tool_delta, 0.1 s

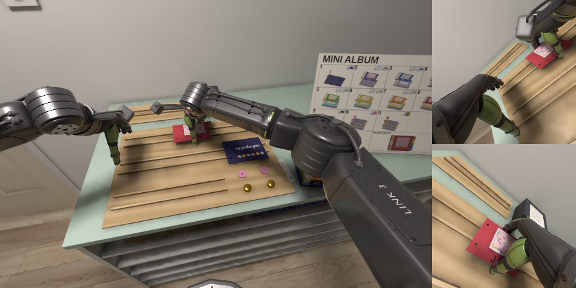R -82 449 503, 0 100 1, -20 -1 98, 87, tips 15 -3 125, 24 98 126, 6 98 125, -10 40 63, -21 39 57. L -265 384 371, -1 100 2, 9 2 -100, 96, tips 15 12 123, 21 -106 124, 4 -106 126, -12 -107 122, -28 -104 102. Base. Head 6 46. Camera 1277, 0 72 70, 100 0 0

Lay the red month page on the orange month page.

R494497468500500501484t500510501i499492501m500495500r500500498l500500498 L500500500t500500500i500500501m500500500r500500500l500500501 B500500500
